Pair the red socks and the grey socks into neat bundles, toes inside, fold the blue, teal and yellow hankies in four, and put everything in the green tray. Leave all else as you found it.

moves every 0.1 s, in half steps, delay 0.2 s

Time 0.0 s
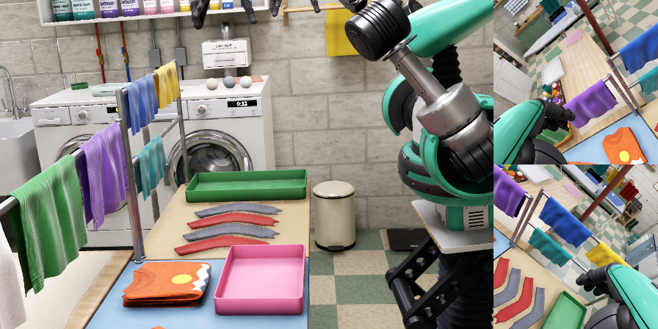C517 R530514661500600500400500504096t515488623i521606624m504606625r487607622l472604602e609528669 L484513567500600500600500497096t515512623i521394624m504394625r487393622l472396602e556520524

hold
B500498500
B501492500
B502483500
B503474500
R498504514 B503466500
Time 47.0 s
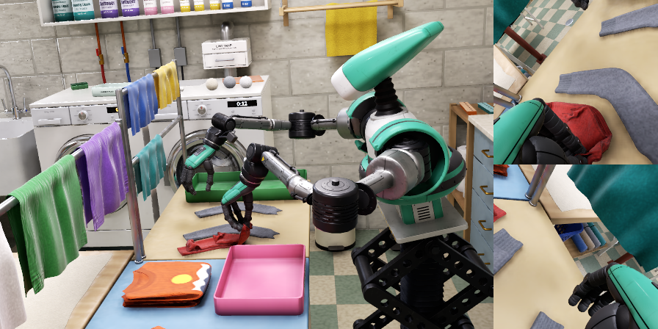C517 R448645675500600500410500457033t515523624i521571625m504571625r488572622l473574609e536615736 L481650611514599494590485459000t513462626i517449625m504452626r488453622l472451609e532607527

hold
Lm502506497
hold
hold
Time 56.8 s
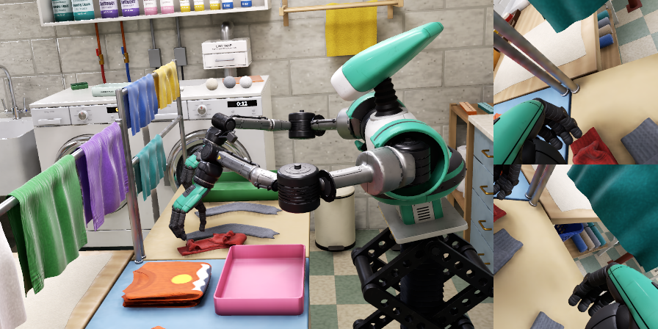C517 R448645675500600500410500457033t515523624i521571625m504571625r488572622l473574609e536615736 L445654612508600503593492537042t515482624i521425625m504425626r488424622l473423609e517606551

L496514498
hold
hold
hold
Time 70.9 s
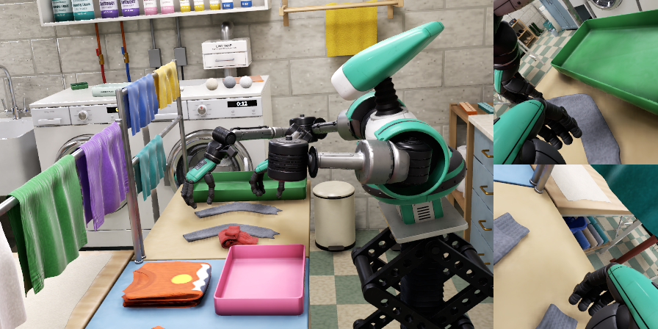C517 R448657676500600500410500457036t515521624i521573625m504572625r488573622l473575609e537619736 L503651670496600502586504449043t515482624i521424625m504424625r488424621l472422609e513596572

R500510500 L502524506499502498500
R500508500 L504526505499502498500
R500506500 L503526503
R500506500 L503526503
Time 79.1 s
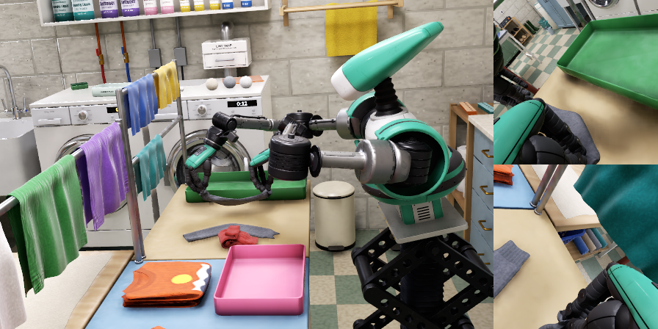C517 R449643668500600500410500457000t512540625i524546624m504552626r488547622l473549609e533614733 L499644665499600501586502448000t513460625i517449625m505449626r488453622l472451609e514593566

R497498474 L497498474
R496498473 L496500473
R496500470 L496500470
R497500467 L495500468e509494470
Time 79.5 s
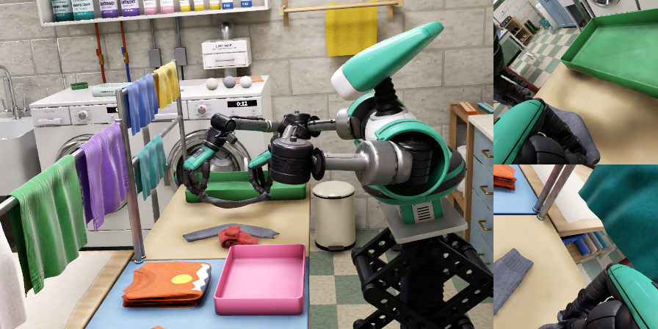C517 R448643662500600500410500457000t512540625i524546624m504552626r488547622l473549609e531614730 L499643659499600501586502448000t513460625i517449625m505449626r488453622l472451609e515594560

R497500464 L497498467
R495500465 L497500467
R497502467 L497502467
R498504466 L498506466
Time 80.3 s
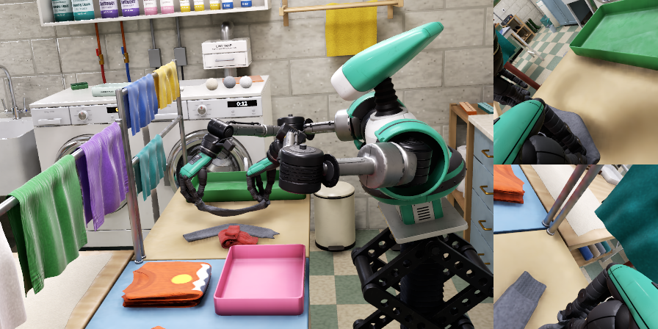C517 R447645648500600500410500457000t512540625i524546624m504552626r488547622l473549609e525615720 L497646646499600501586502448000t513460625i517449625m505449626r488453622l472451609e520595546

R496520470 L496522470
R496522470 L496520470
R497522471 L497522471
R497524471 L499522473e514508476
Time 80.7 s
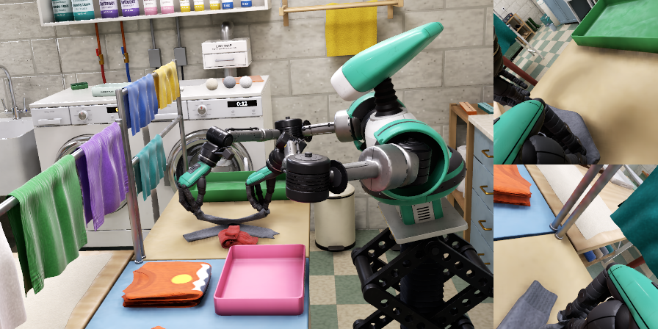C517 R446649642500600500410500457000t512540625i524546624m504552626r488547622l473549609e523616716 L496650639498600501586502448000t513460625i517449625m505449626r488453622l472451609e523598540

R499522473 L498522476e514504479
R500522477 L497522477
R501522479 L499522480
R501524482 L501522482
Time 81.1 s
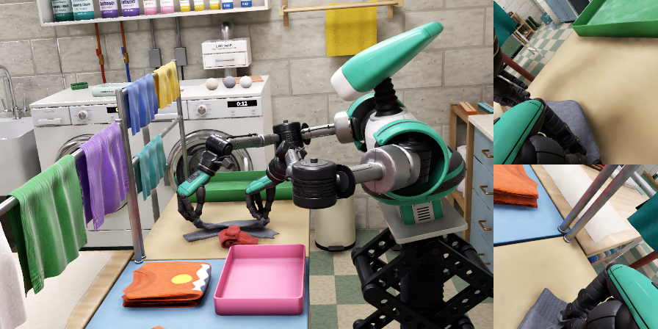C517 R446655636500600500410500457000t512540625i524546624m504552626r488547622l473549609e522618712 L496656633499600501586502448000t513460625i517449625m505449626r488453622l472451609e526600535

R500522484 L500522484
R500520487 L499520486
R500518490 L500518490
R499516493 L501516494
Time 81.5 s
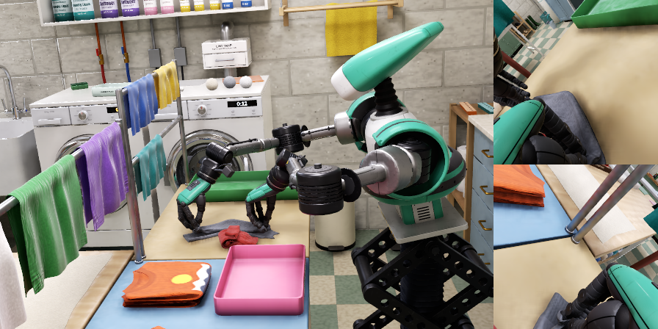C517 R446659633500600500410500457000t512540625i524546624m504552626r488547622l473549609e522620709 L496660630499600501586502448000t513460625i517449625m505449626r488453622l472451609e528602532

R500510497 L502510496
hold
hold
hold
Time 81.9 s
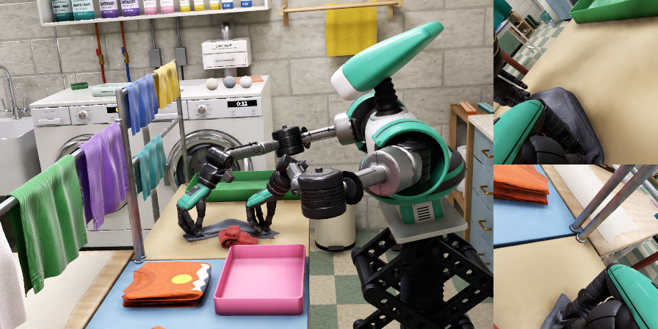C517 R445661632500600500410500457000t512540625i524546624m504552626r488547622l473549609e522621708 L496662629499600501586502448000t513460625i517449625m505449626r488453622l472451609e528603531

R497500497t505522491i496493497m500495497r500502500l499502500
R493500495t503506497i498503500m500505499r499511501l498511501
R492498496t503489499i499520502m500513499r500516500l498518501
R492498496t504483500i500522501m500514500r500517500l500518500
R495498497t503481500i499521498m500514500r501510499l501510499
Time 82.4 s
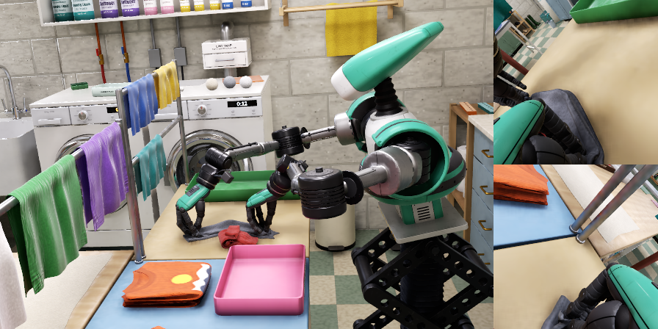C517 R444662631500600500410500457001t512539624i522552626m504558625r487557622l471559610e521621707 L496662629499600501586502448000t513460625i517449625m505449626r488453622l472451609e528603531

R495498497t501490500i499510499m500508500r500509499l501508499
R494498499t500497500i500503500
R496498498t500501500l501503500
Ri500499500 L500500500
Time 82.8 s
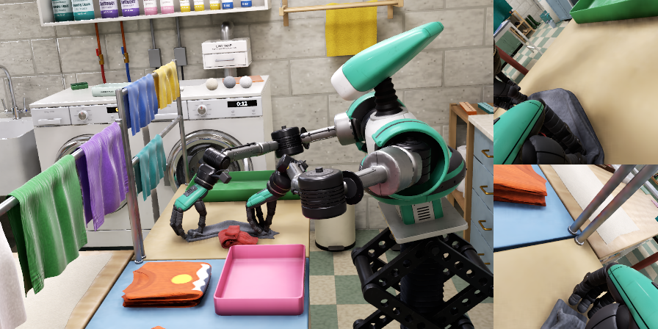C517 R443661631500600500410500457035t515522624i521572625m504571625r487570621l472572609e521621706 L496662629499600501586502448000t513460625i517449625m505449626r488453622l472451609e528603531

R499498498
R497494500
R498490501
R500480503
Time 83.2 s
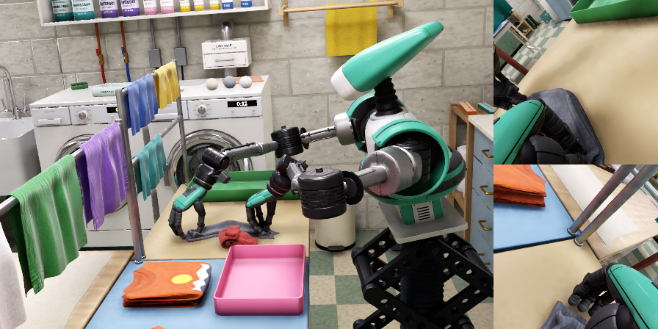C517 R443661630500600500410500457033t515523624i521571625m504571625r487571621l473573609e521620705 L496662629499600501586502448000t513460625i517449625m505449626r488453622l472451609e528603531

R500470503
R501464504
R502464506
R505462519500502500500
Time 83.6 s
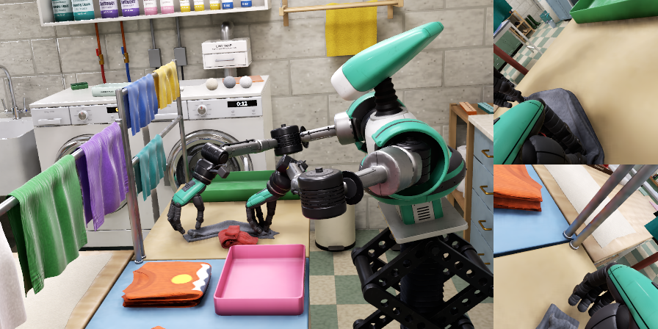C517 R443656631500600500410500457033t515523624i521571625m504571625r487571621l473573609e520618705 L496662629499600501586502448000t513460625i517449625m505449626r488453622l472451609e528603531

R506462533500504500500e504480527
R509462549500506500500
R512462560502508499500
R514462566502510499500
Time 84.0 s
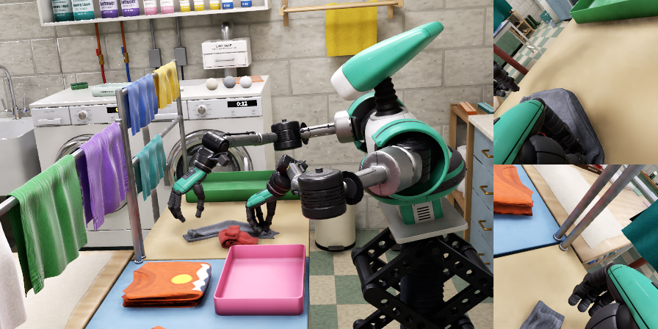C517 R444648637500600500409499460033t515523624i521571625m504571625r487571621l473573609e521615711 L496662629499600501586502448000t513460625i517449625m505449626r488453622l472451609e528603531

R515464570500510500500
R517466569500510500500
R517468566499510498500
R517468566500512497500
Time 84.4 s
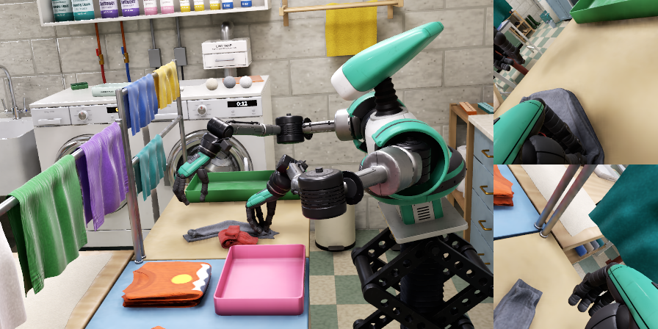C517 R447641651499600500406499466033t515523624i521571625m504571625r487571621l473573609e525613721 L496662629499600501586502448000t513460625i517449625m505449626r488453622l472451609e528603531

R518470567502514499500e525482544
R521470571502516499500
R523472574500516500500
R524472575500518500500
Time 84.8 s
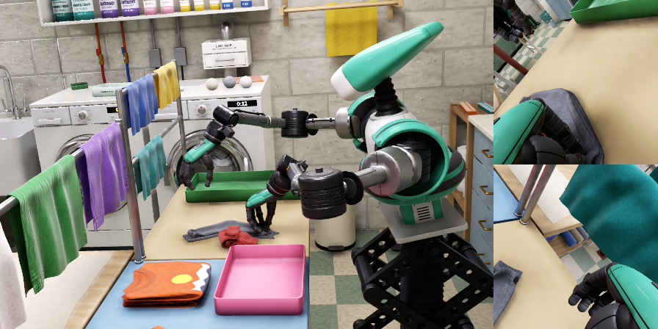C517 R450634665500600500403500476033t515523624i521571625m504571625r487571621l473573609e531610731 L496662629499600501586502448000t513460625i517449625m505449626r488453622l472451609e528603531

R526474577502520499500
R528474580500520497500
R527476576500520497500
R517486550
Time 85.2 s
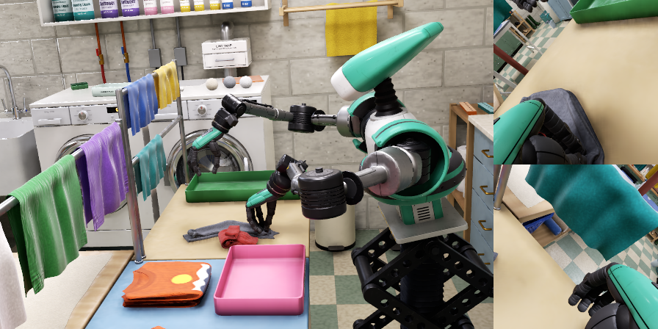C517 R456628684500600500400500491033t515523624i521571625m504571625r487571621l473573609e539609740 L496662629499600501586502448000t513460625i517449625m505449626r488453622l472451609e528603531

R507494518500504500500
hold
hold
hold
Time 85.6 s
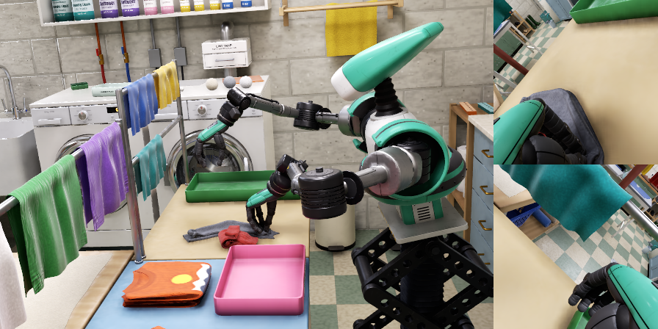C517 R458627688500600500400500495033t515523624i521571625m504571625r487571621l473573609e542608743 L496662629499600501586502448000t513460625i517449625m505449626r488453622l472451609e528603531

hold
L498492501
L497484503499498498500
L494480502497496497500
L491478505496494495500
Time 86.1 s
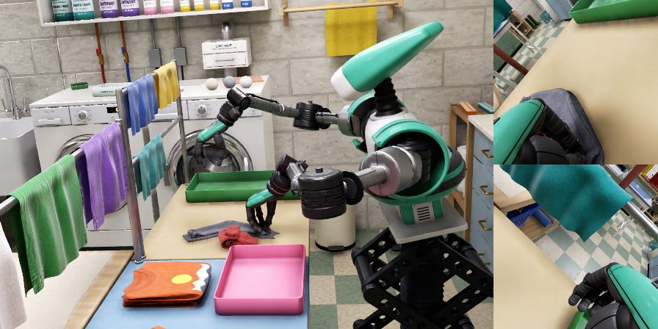C517 R458627688500600500400500495033t515523624i521571625m504571625r487571621l473573609e542608743 L496661629499600501586502448000t513460625i517449625m505449626r488453622l472451609e528603532

L488476504498494494500
L485476507497492493500e488478520
L481476508495490491500
L479478509495490491500
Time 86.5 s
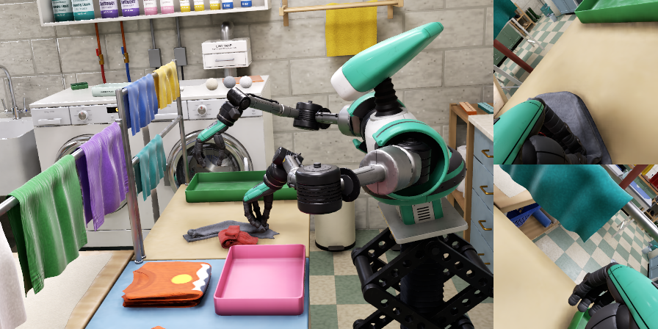C517 R458627688500600500400500495033t515523624i521571625m504571625r487571621l473573609e542608743 L494657630503600499588497452000t513460625i517449625m505449626r488453622l472451609e526600535

L476484509495488491500
L476490509494488489500
L476492509494488489500
L478494510494488489500
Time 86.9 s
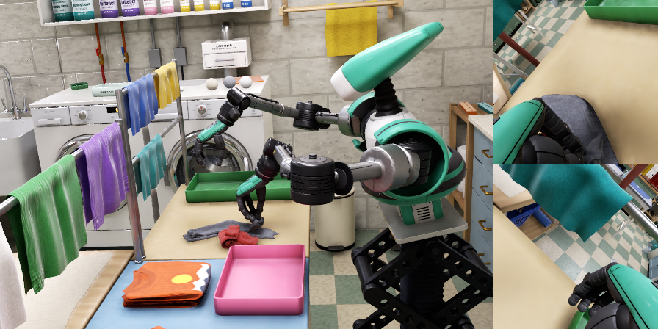C517 R458627688500600500400500495033t515523624i521571625m504571625r487571621l473573609e542608743 L489653632510599496591490460000t513460625i517449625m505449626r488453622l472451609e523597540

L478498510496488488500
L479504509496488488500
L478508508496488488500
L478508508497486490500
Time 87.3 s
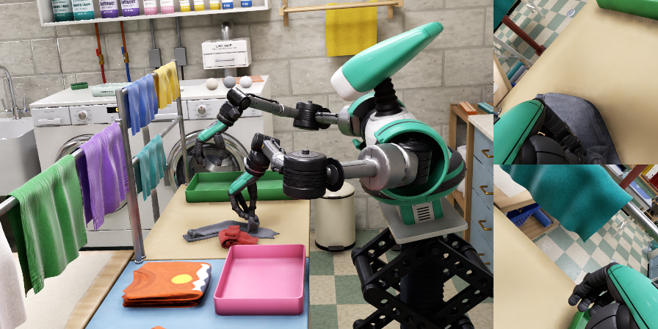C517 R458627688500600500400500495033t515523624i521571625m504571625r487571621l473573609e542608743 L485652634519598494593480468000t513460625i517449625m505449626r488453622l472451609e520597546

L481510508497486490500
L483512508498488491500
L485516504498488491500
L485518504498488491500
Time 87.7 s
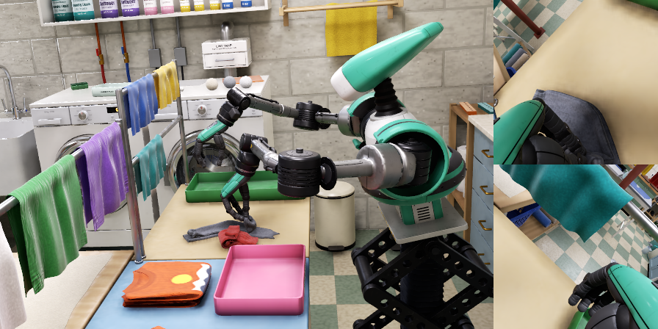C517 R458627688500600500400500495033t515523624i521571625m504571625r487571621l473573609e542608743 L481654635527596493593472477000t512460625i517450625m505449626r488453622l472451609e517598552

L488518504498490491500
L490518503498492494500
L491518502498492494500
L494516502498494494500
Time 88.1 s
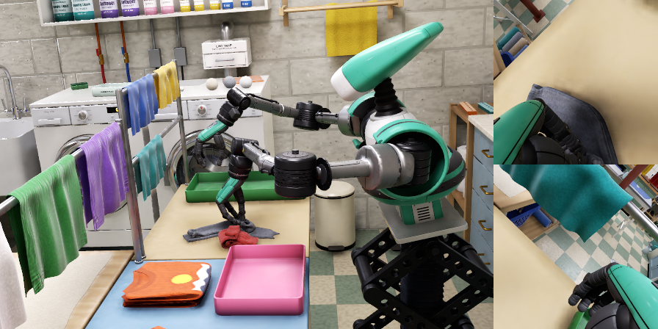C517 R458627688500600500400500495033t515523624i521571625m504571625r487571621l473573609e542608743 L478658636534594495593466485000t512460625i517450625m505449626r488453622l472451609e516600555

L497508503499496496500
L500502500e500496503
Le502492499
hold
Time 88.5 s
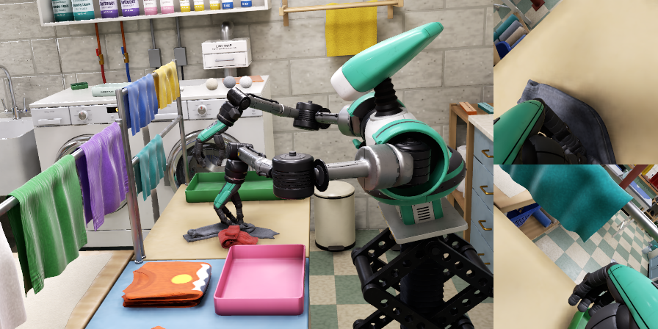C517 R458627688500600500400500495033t515523624i521571625m504571625r487571621l473573609e542608743 L477660637537593495592462489000t512460625i517450625m505449626r488453622l472451609e515601557

L500500500
Lt505475490m500508496r500499500
Lt504485494i503506498m500501498r499494501l499495501
L500498500t503503498i503493500m500489499r499485501l498487501
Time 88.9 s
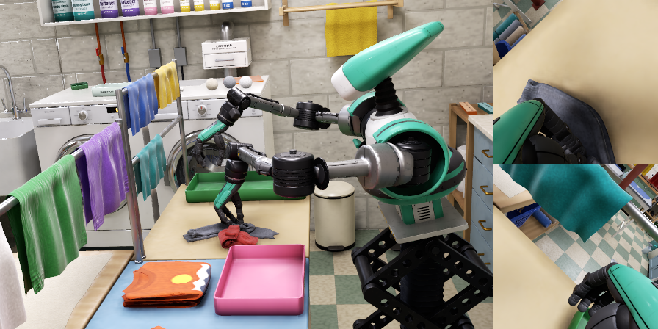C517 R458627688500600500400500495033t515523624i521571625m504571625r487571621l473573609e542608743 L477660636537593495592462489000t512460625i517450625m504449626r488453622l472451609e515600557

Lt502517499i503482501m500485499r499478500l500481500
Lt501522500i501480500m500485499r501485499l501482499
Lt500515501m500489500r501490499l502489499
Ll501495500
